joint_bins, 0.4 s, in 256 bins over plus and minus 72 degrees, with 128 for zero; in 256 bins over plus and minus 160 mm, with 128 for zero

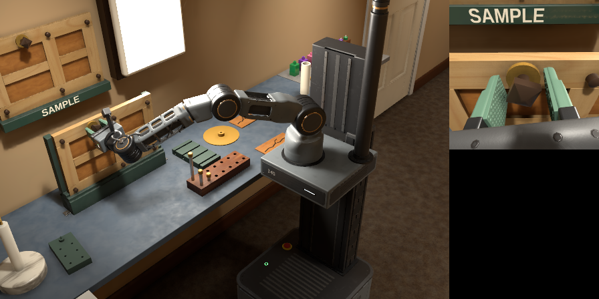R joints 27 63 51 -102 66 106, 606 -472 1117, -1 -100 1, -98 1 18, 46. Torso joints 542. Base. Camera 1268 874 1964, -57 -61 -56, -71 70 -5

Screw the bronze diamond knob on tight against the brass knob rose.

128 128 129 128 128 43 124 128 128 128 128
